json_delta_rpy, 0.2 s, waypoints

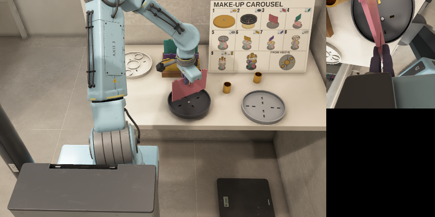R 442 -198 144, 0 0 -100, -87 -50 0, 4. Camera -460 -169 996, 66 4 -75, 3 -100 -3

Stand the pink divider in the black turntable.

{"arm": {"position": {"x": -6.4, "y": -0.7, "z": -9.0}, "rotation": {"roll": 0.0, "pitch": 0.0, "yaw": 0.5}, "grip": 0.00}}
